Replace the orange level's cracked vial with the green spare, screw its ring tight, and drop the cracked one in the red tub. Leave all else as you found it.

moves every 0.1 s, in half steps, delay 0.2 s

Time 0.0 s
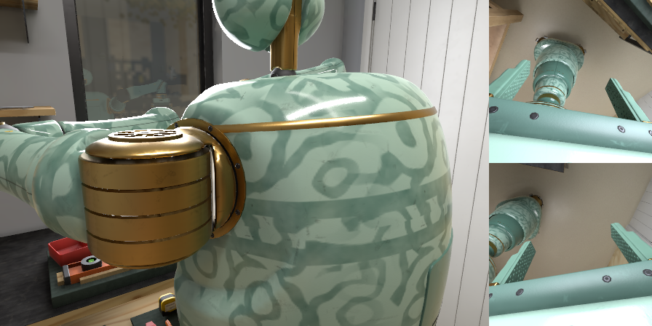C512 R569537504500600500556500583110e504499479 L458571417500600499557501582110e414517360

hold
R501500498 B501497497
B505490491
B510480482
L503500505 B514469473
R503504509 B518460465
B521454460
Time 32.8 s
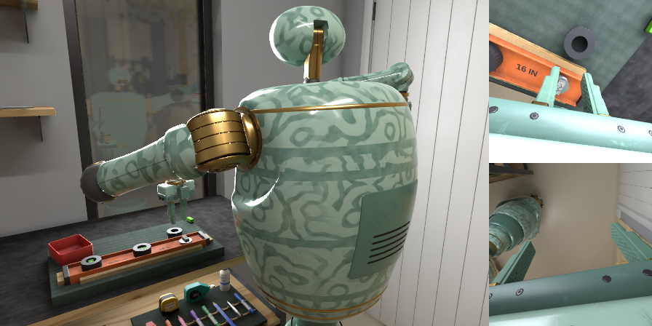C512 R638537540500600500582500557110e568499539 L449599493500600500572500570032e420545426

L519502472498518499500e500508487
L510500486498508499500e502508494
hold
hold
hold
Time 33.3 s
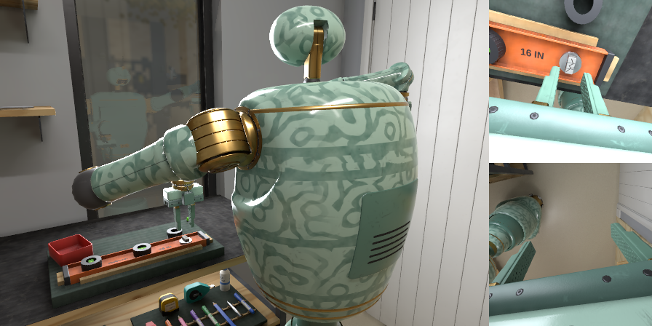C512 R638537540500600500582500557110e568499539 L456599483500600500584500554032e419547420

L500508500
L500518500
L501526498
L501528498
L501526498
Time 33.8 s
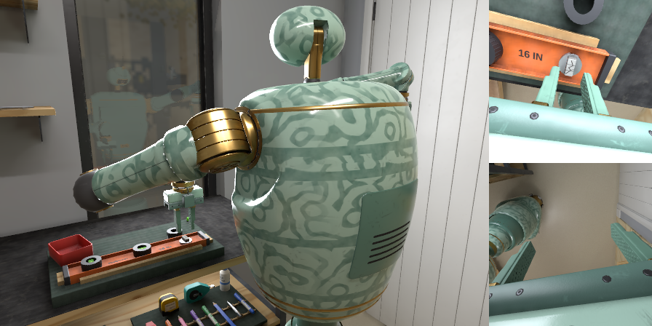C512 R638537540500600500582500557110e568499539 L456602483500600500584500554032e420548420

L498522499
L500518500
L500514500
L501508498
hold
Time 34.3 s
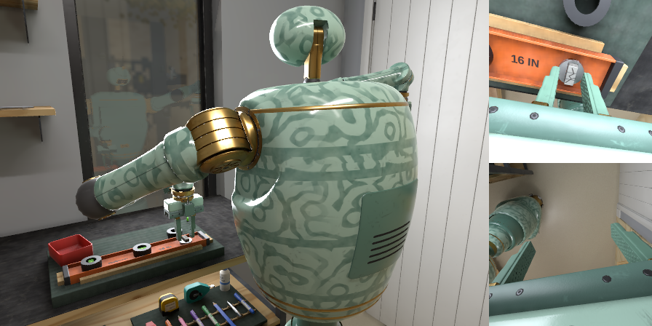C512 R638537540500600500582500557110e568499539 L456609483500600500584500554032e421552419

hold
L500498500499500502478
hold
hold
L500500500500500500497
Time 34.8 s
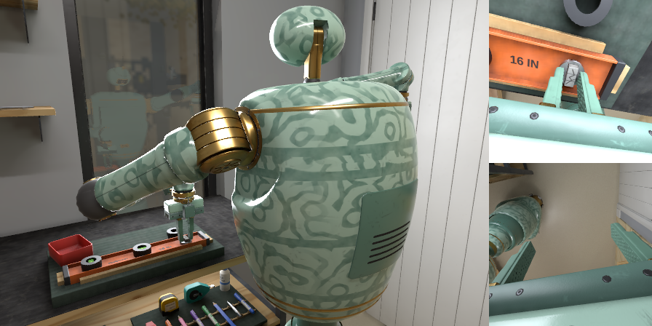C512 R638537540500600500582500557110e568499539 L456609483500600500584500554021e422553419

hold
L501500498500500500497
L501500498500500500497
L501500498500500500505
hold
hold
L500500500
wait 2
L500490500
L500476500
L500458500
L495446496
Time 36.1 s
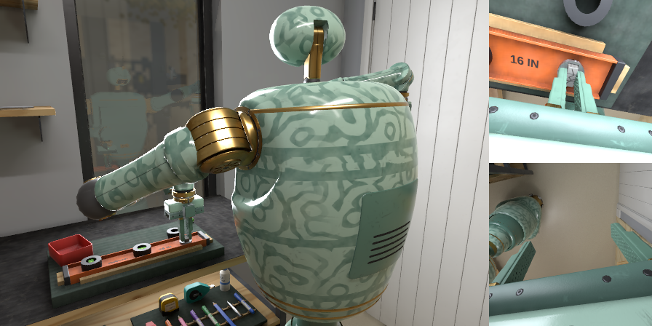C512 R638537540500600500582500557110e568499539 L456608483500600500584500554012e421552419

L463454491502498501500
L429468485504496501500
L406482480506496502500
L396494479507494504500e486496435
L392500478506494506500
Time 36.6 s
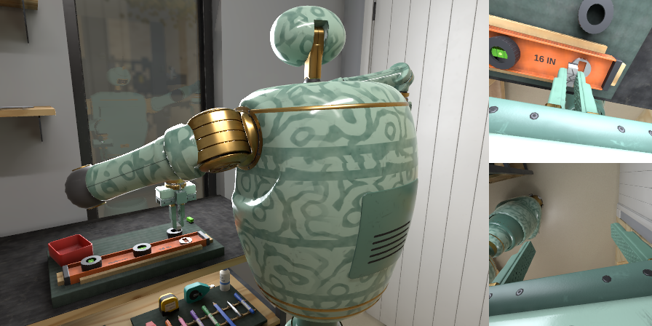C512 R638537540500600500582500557110e568499539 L450598482499600501584500554012e417545415

L392500478506494506500
L394498478507494504500
L392498478507494504500
L390498477506494506500
L392498478506494506500
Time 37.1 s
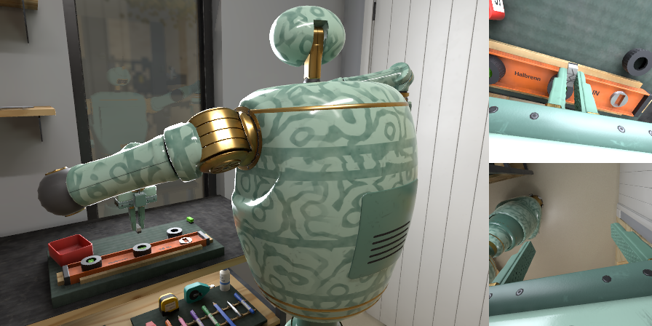C512 R638537540500600500582500557110e568499539 L418597476496600508581499559012e414542399

L394498478508492507500
L394498478509492505500
L399500480507494504500
L411500484505496504500
L436498489503496505500
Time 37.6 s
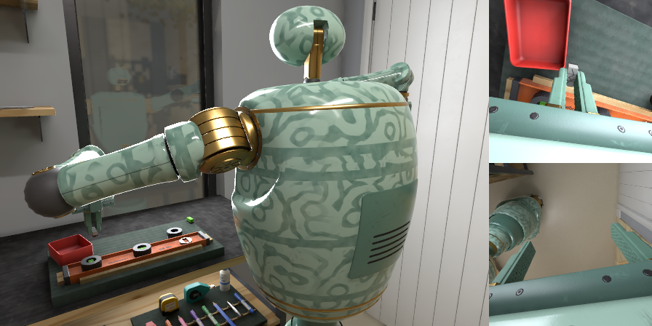C512 R638537540500600500582500557110e568499539 L388596470491599514577498564012e413540392

L462498493503498503500
L484498497
L496500499
hold
hold
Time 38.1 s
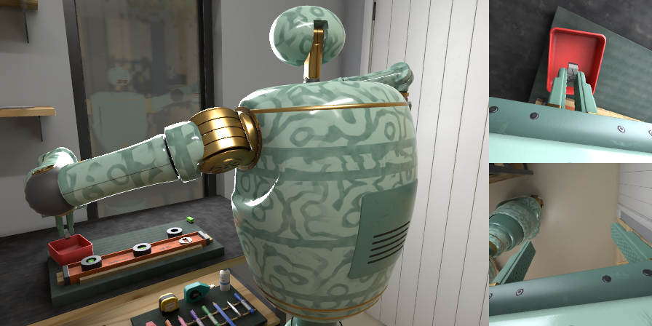C512 R638537540500600500582500557110e568499539 L373596467489598517575497566012e413540393

hold
hold
L502498501
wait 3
L501506498
L501516498
L500530500
